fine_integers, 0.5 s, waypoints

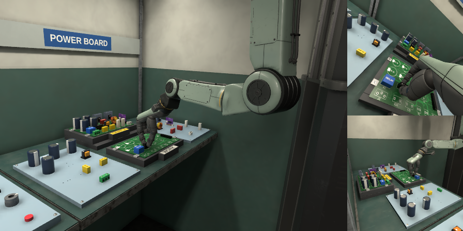R 433 -196 43, 3 -1 -100, 92 -38 3, 0, tips 20 43 148, 22 69 150, 8 55 76, -13 52 67. Camera 93 596 370, 27 -93 -24, -96 -29 4
43304,-19556,4337,25903,17313,262,0,1979,4290,14838,2200,6877,15032,822,5453,7554,-1345,5189,6712

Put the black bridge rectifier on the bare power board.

43298,-19545,4239,25905,17315,260,661,1945,3702,14868,2073,7414,15025,820,5451,7537,-1341,5144,6749
